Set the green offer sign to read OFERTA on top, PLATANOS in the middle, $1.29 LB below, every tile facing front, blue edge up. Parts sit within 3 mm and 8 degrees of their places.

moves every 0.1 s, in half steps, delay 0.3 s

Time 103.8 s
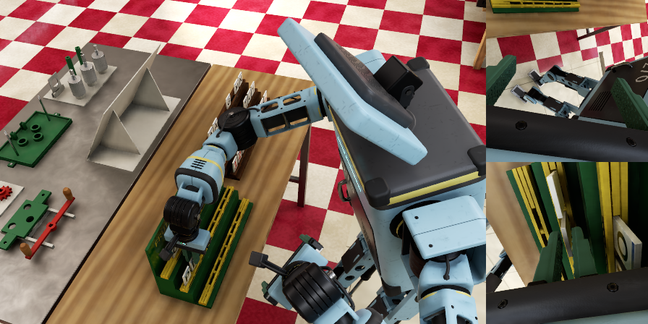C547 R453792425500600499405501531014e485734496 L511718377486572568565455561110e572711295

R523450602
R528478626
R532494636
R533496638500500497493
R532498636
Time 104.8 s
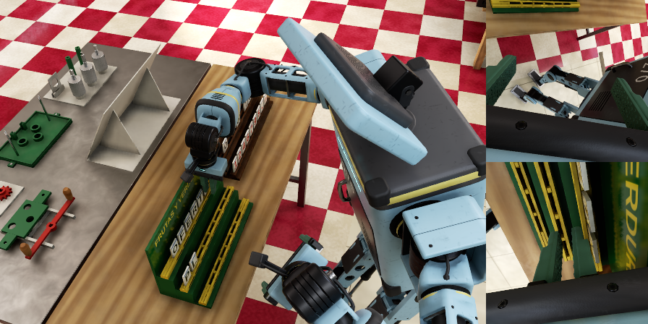C547 R464776478500600498405500531014e496728545 L511718377486572568565455561110e573711295

R499496636
R487498635
R473500634
R466500627
R466504611
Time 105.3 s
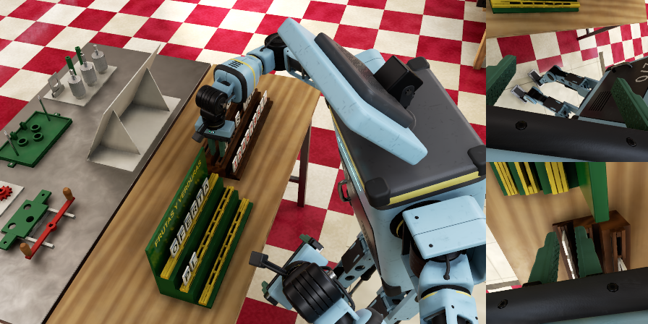C547 R467775511499600498405500530021e518722570 L511718377486572568565455561110e573711295

R472510586
R481516556
R489518532
R496512514
hold
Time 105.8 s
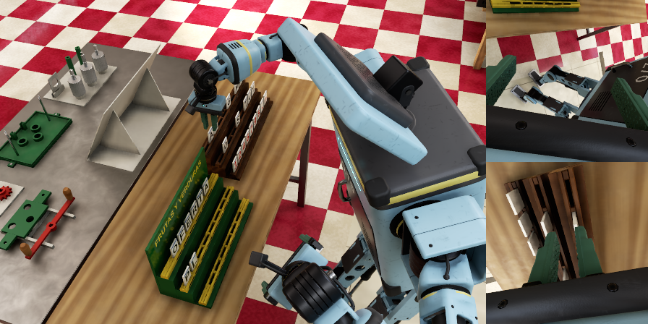C547 R459776541499600498405500530021e529718577 L511718377486572568565455561110e573711295

hold
R500502500
R500512500
R501522502500498500500
R501528502
R500530500
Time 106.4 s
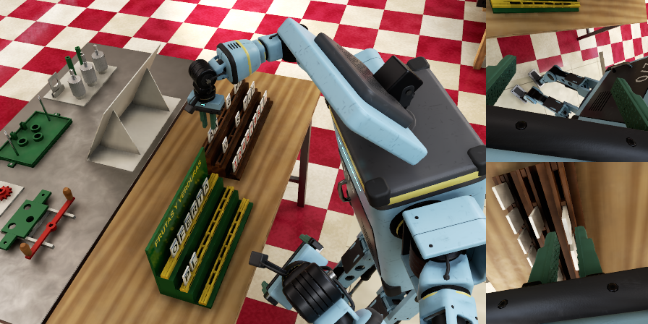C547 R458779546499600499405499530021e529719577 L511718377486572568565455561110e573711295

R499522498
R499512498500500500480
R500504500
hold
hold
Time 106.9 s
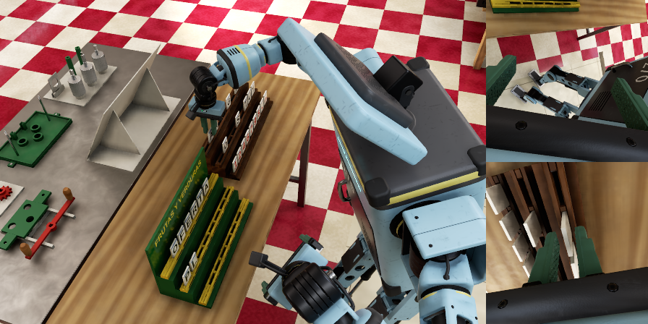C547 R458785546499600499404500529021e529720576 L511718377486572568565455561110e572711295

R500496500
R500478500
R500456497e502482503
R507434479
R515424455
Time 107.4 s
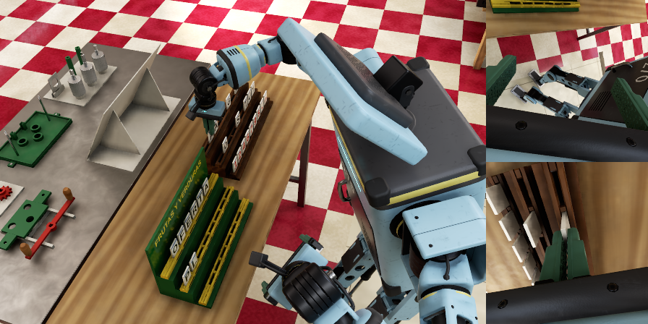C547 R458785546499600499404500529005e529721576 L511718377486572568565455561110e572711295

R526446420
R534478391
R534502376
R529512372499502498500
R519518373e437520456
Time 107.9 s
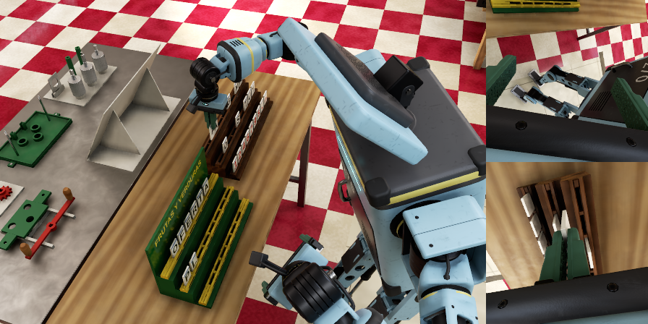C547 R462770534499600499404499529005e528717576 L511718377486572568565455561110e573711295

R509518370
R496516370
R488520372
R479520374
R475518372
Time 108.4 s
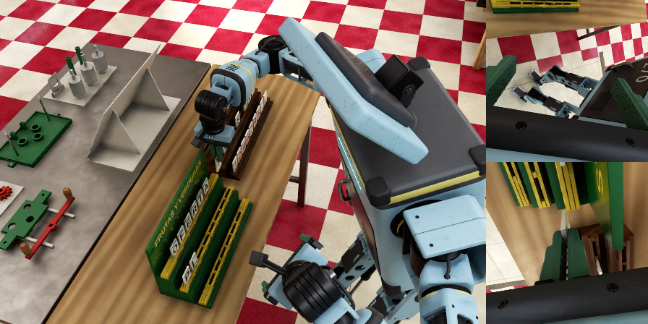C547 R468773500500600499405500530005e513722566 L511718377486572568565455561110e573711295

R473518373498502501500
R474518375e444512391
R474520377
R475520382
R477520398
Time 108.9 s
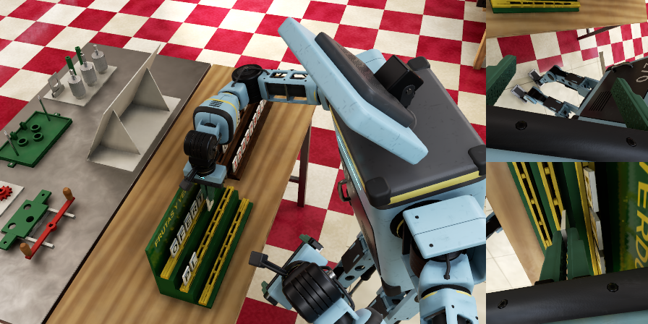C547 R462778466500600498405501531005e494730540 L511718377486572568565455561110e573711295

R482524420
R489524447
R493522472
R497512490
hold
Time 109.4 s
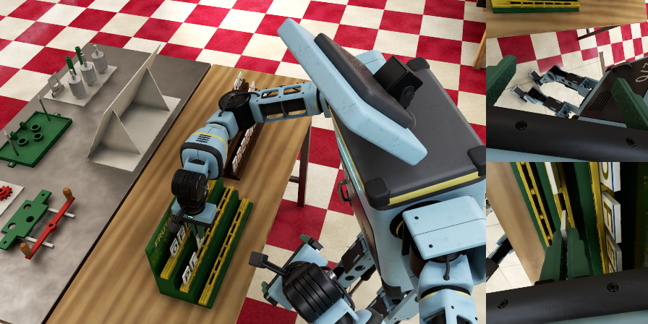C547 R457784438501600498405501531005e485732513 L511718377486572568565455561110e572711295

R500500500
hold
hold
R497504500502500499500
R497508500
R499510498
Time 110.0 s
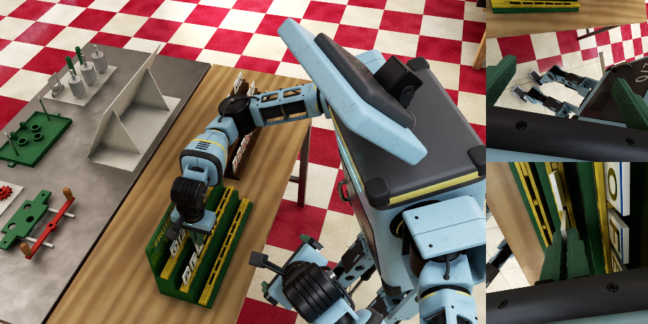C547 R456786436500600498405501531005e485734509 L511718377486572568565455561110e572711295

R500512500
R500512500
R500512500
R500512500
R500512500
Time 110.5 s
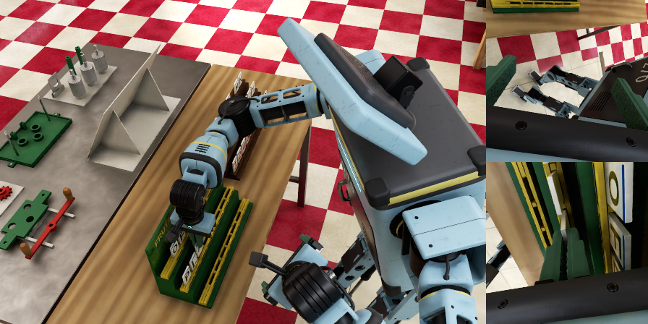C547 R456789436501600498405501531005e485734508 L511718377486572568565455561110e572711295

R500512500
R500510500
hold
hold
R500502500501500502510
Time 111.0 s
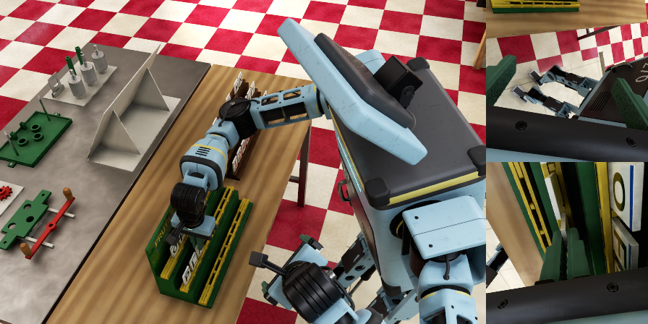C547 R456792436501600498405501531005e486736508 L511718377486572568565455561110e572711295

R500502500501500502509
hold
hold
R500496500
R500478500
R500456500
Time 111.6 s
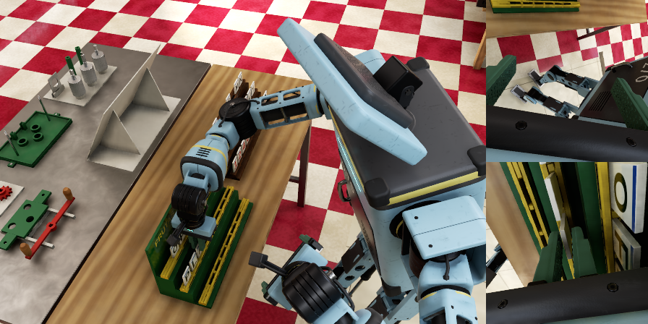C547 R456792436500600499405500531014e486736508 L511718377486572568565455561110e572711295

R502428509
R504412525499500498507
R511426562
R521456601
R524486624
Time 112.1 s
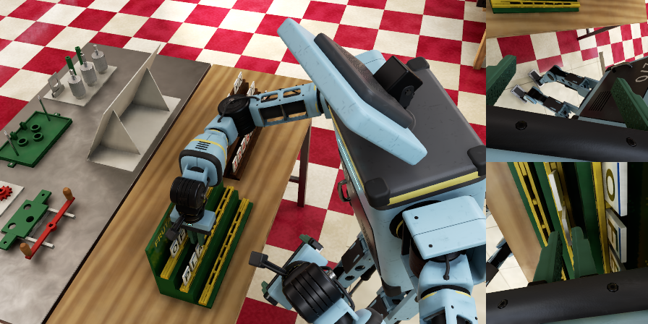C547 R456783436500600499405500531014e485732509 L511718377486572568565455561110e572711295

R525502628
R527510627
R528510626502500499493
R527510627
R527512627
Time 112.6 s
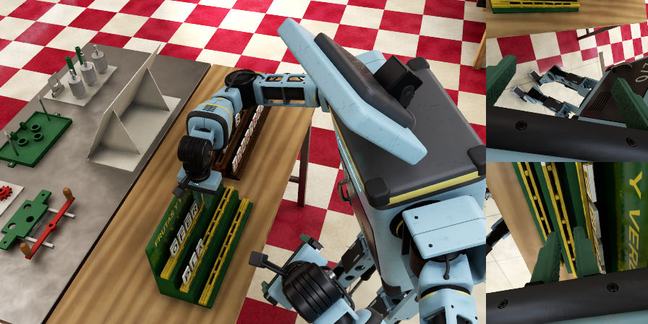C547 R461773462500600498405500531021e490728534 L511718377486572568565455561110e573711295

R527512627
R527510627500498500507
R525510628
R525510628
R525510628
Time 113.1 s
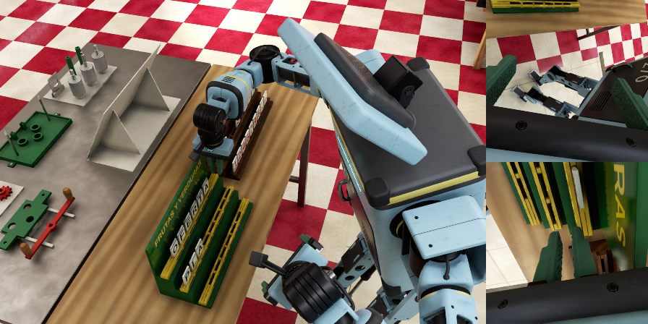C547 R468776496500600499405500531014e509725562 L511718377486572568565455561110e573711295

R524508627
R524508627
R524510627
R525510628
R525510628
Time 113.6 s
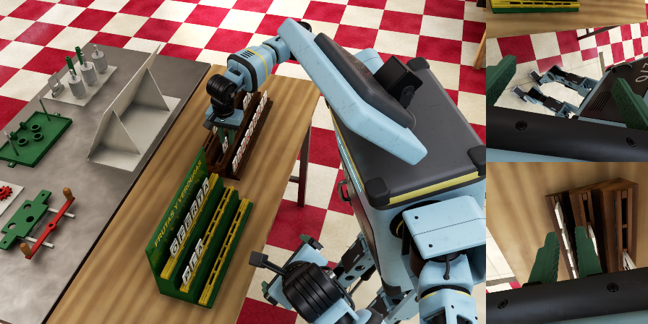C547 R474779530499600498405500530021e535717579 L511718377486572568565455561110e573711295

R524510627
R526510625e546484507
R526510625
R523512619
R523518602
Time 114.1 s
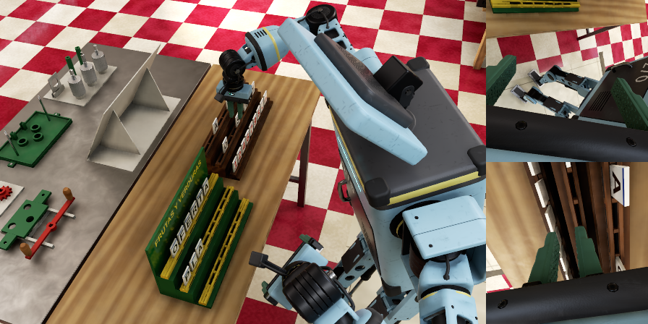C547 R480781564499600498405500530021e553708584 L511718377486572568565455561110e573711295

R516516582
R510518554
R504518530
R502512512
hold
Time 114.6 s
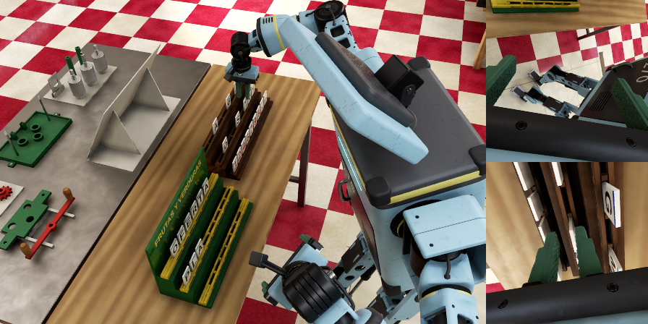C547 R486785593499600498405500530021e559706585 L511718377486572568565455561110e573711295

hold
R500500500
R500502500
R500512500503498500500
R499524498
R499530498
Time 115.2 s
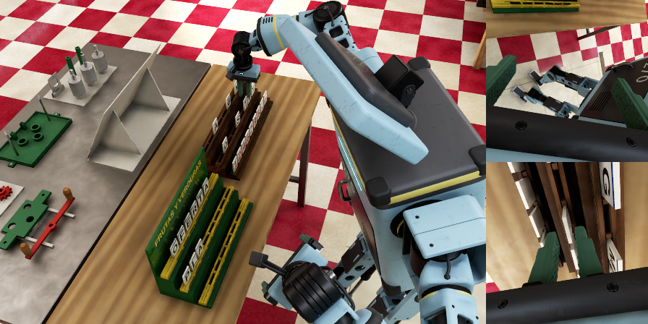C547 R486788597499600498405500530021e558706585 L511718377486572568565455561110e573711295

R498530501
R500522500
R500512500500500500480
hold
hold
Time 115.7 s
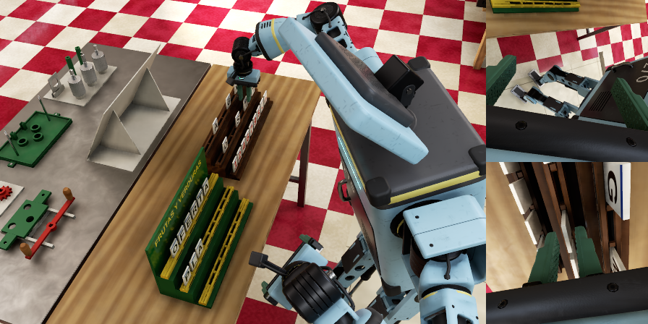C547 R486794597499600500404499530021e556707585 L511718377486572568565455561110e573711295

hold
R500496500
R500478500
R499454498
R497426487
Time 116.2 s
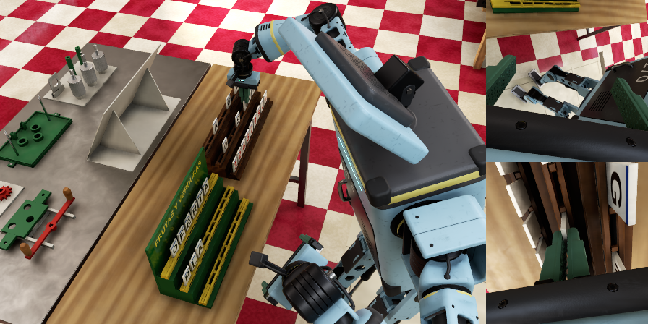C547 R486795597499600500404499530005e556708585 L511718377486572568565455561110e573711295

R495410468
R485426430
R478454395e494504499
R473480373e476514499
R474494367e466524499
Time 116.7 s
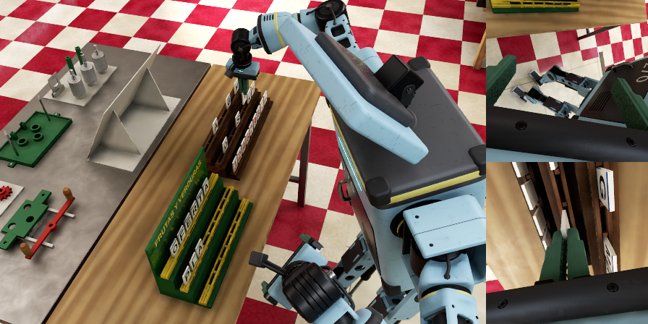C547 R486781594499600500404499529005e560704585 L511718377486572568565455561110e573711295

R474500367497502500500
R475502369
R477506368
R474502367
R474502367
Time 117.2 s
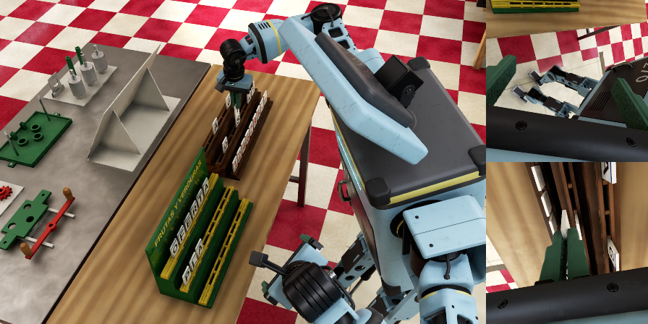C547 R480774562499600500405499530005e554708584 L511718377485572568565456561110e573711295

R475500369
R475500369
R474502367
R474502367
R475502369497502500500
